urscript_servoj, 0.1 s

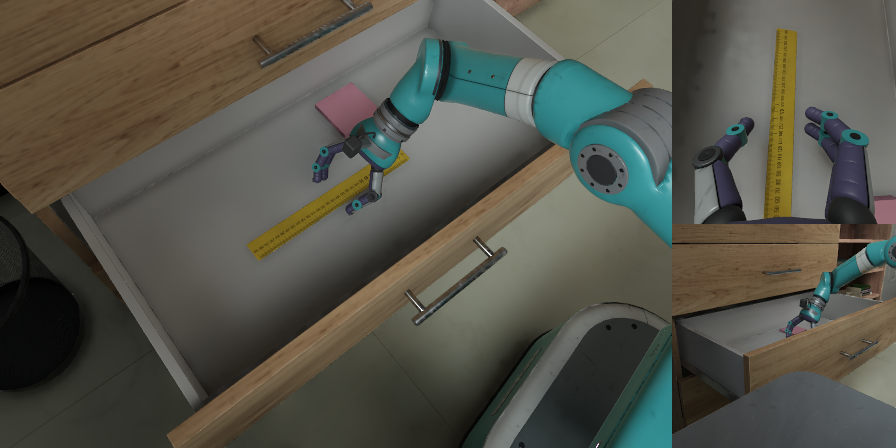R joints 13 80 43 26 73 -57, 625 16 40, 20 61 -77, 98 -9 18, 52, tips 0 -38 122, 10 28 123, -10 28 123. Torso joints 113. Camera 381 332 720, 27 -36 -89, -75 -66 4
servoj([0.2311, 1.3991, 0.7566, 0.4531, 1.2723, -0.9872])
rq_move(130)
set_thumb([0.000, -0.038, 0.122])
set_index([0.010, 0.028, 0.123])
set_middle([-0.010, 0.028, 0.123])
set_torso([0.113])

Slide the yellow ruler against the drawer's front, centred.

servoj([0.2303, 1.3998, 0.7616, 0.4629, 1.2593, -0.9919])
rq_move(159)
set_thumb([0.000, -0.029, 0.122])
set_index([0.010, 0.023, 0.123])
set_middle([-0.010, 0.023, 0.123])
